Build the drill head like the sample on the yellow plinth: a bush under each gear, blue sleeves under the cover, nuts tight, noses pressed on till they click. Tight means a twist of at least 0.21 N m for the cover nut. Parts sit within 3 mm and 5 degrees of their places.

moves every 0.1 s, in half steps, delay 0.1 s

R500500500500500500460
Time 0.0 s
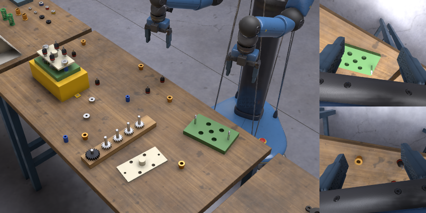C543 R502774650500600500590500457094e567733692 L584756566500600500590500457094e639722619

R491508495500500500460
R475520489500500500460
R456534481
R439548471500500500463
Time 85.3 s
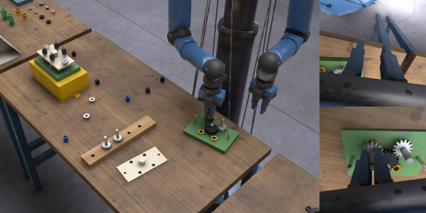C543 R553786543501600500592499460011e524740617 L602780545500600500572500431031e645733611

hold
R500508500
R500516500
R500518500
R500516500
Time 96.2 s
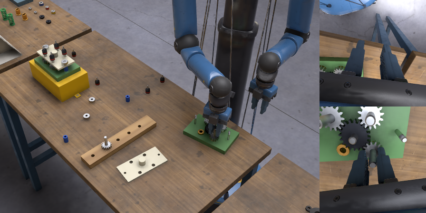C543 R557788522500600500589500454019e531738598 L602780545500600500572500431031e645733611

R476440499
R450456494500498500500
R426476492500496500500
R409492490502496500500
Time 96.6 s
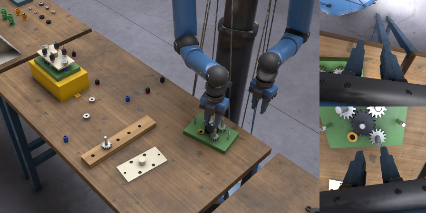C543 R551777522501600500589499454028e530738597 L602780545500600500572500431031e645733611

R401500489502496500500
R397500489500496502500
R396500491500496502500
R397500489500496502500
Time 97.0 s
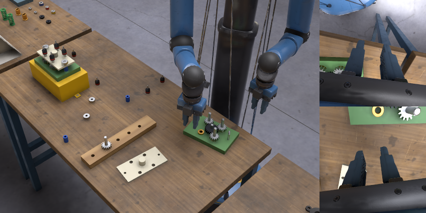C543 R530776520501600500590499457028e525738596 L602780545500600500572500431031e645733611

R399500489500496502500
R399500489500496502500
R397500489500494502500
R397500489
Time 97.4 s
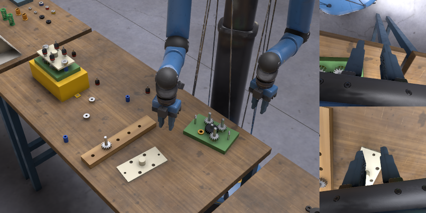C543 R507776517501600500592500460028e520737593 L602780545500600500572500431031e645733611

R397498489500496500500
R399498489498496500500
R399500489498496502500
R398500491500496502500
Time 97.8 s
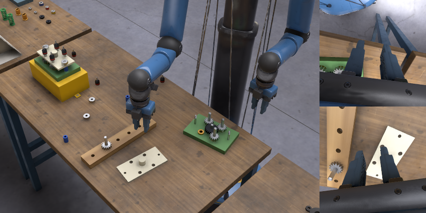C543 R484776515501600500593499463028e512734587 L602780545500600500572500431031e645733611

R398500491500496502500
R405502489500496502500
R415506491500496502500
R438510493
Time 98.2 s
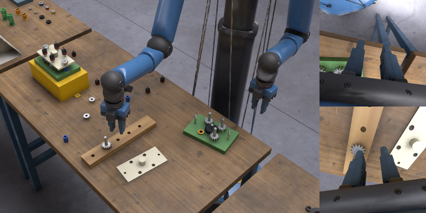C543 R462776513501600500594499466028e502730580 L602780545500600500572500431031e645733611

R464514496500498500500
R486510498
hold
R500498500
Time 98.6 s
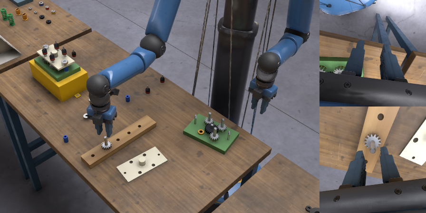C543 R453779512501600500595499468028e497726577 L602780545500600500572500431031e645733611

hold
R500502500
R500514500
R500530500
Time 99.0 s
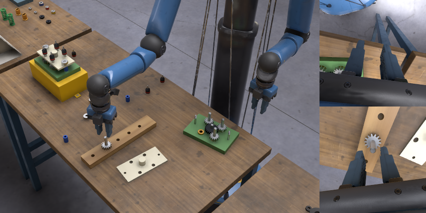C543 R453779512500600500595500468028e497726577 L602780545500600500572500431031e645733611

R502542500
R502544500
R500538500
R500528500
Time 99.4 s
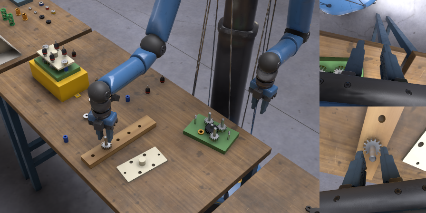C543 R453787512501600500595500468028e497727577 L602780545500600500572500431031e645733611

hold
R500502500
R500500500500500500472
hold
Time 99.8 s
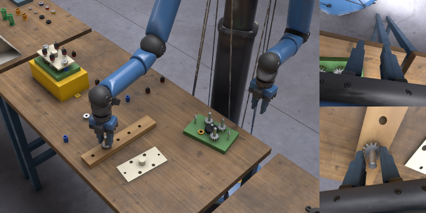C543 R453791512501600500595500468028e497726577 L602780545500600500572500431031e645733611

hold
hold
hold
hold
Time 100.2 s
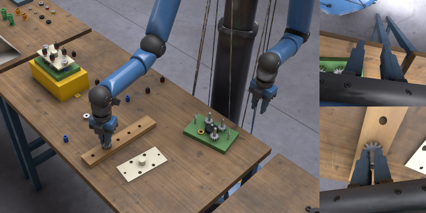C543 R453791512501600500595500468011e497726577 L602780545500600500572500431031e645733611

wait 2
R500474500
R504448500
R520442504
R541452511500498500500
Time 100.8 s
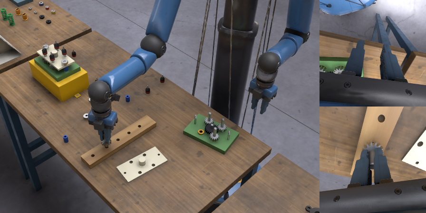C543 R454783512500600500595500468011e499727578 L601780545500600500572500431031e645733611

R569470516
R594488521500498500500
R608498522500496500500
R610500522
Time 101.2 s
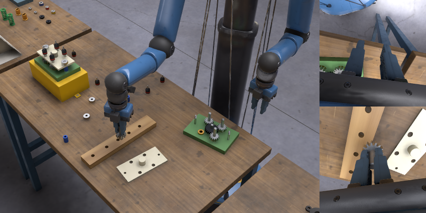C543 R473779516500600500595500470011e509733586 L602780545500600500572500431031e645733611

R610500524500496498500
R610500524
R610500522500496500500
R610500522
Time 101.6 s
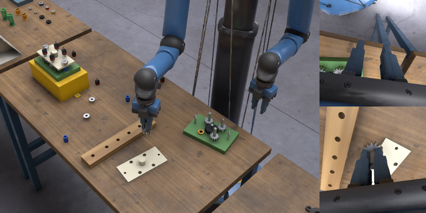C543 R494779520500600500596500472011e516737594 L602780545500600500572500431031e645733611

R610500522500496498500
R610500522
R610500522500496498500
R610500522
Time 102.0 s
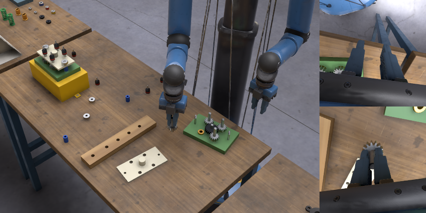C543 R522779526500600500597500475011e524739604 L602780545500600500572500431031e645733611

R606502522500498498500
R596506521500498498500
R571512514500498500500
R545516507500498500500
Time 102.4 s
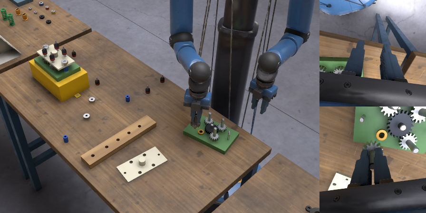C543 R540780530500600500597500477011e526740607 L602780545500600500572500431031e645733611

R522512502
hold
R500500500
hold
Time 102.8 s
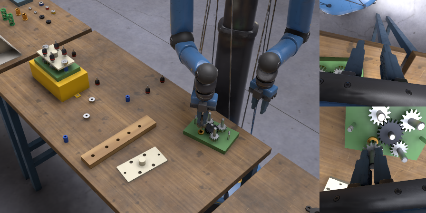C543 R544782531500600500597500477011e527740607 L602780545500600500572500431031e645733611

R500500500
R500508500
R500518500500498500500
R500520500
R500516500
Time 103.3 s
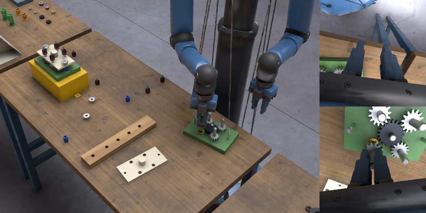C543 R544784531500600500598500478011e526740608 L602780545500600500572500431031e645733611

hold
hold
R500500500
hold
R500500500
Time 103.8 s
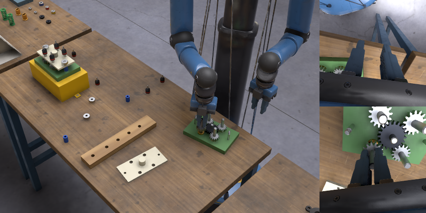C543 R545786531500600500598500478011e526740608 L602780545500600500572500431031e645733611

R500508500
R500516500
R500518500
R500514500
